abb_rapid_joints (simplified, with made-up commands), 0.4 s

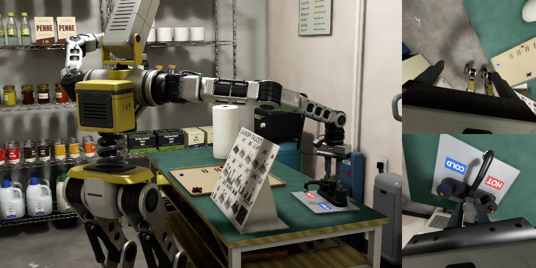R joints 77 80 -106 46 -71 68 162, 325 -689 97, 0 0 -100, 32 95 0, 28. L joints 126 37 -115 71 -63 98 -149, 511 264 410, 0 0 -100, 2 -100 0, 110. Torso joints 387. Base. Camera -1357 -988 581, 88 43 -19, 44 -90 -2
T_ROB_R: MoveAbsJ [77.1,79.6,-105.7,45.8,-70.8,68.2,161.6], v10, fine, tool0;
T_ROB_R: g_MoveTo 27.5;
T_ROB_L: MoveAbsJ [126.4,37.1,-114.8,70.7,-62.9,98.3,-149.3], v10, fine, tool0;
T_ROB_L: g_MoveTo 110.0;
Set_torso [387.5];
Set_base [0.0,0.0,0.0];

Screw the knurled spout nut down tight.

T_ROB_R: MoveAbsJ [77.0,79.6,-105.7,46.2,-70.9,67.9,168.9], v10, fine, tool0;
T_ROB_R: g_MoveTo 0.0;
T_ROB_L: MoveAbsJ [126.4,37.0,-114.8,70.6,-62.9,98.3,-149.3], v10, fine, tool0;
Set_base [0.0,0.1,0.0];
